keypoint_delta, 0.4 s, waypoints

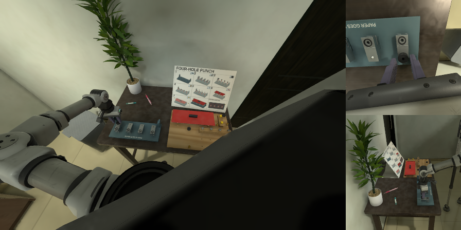R -368 628 424, 0 100 1, -100 0 -7, 31. Camera 702, 0 80 60, 100 0 0

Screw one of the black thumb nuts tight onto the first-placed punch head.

R500500500477500539524500460
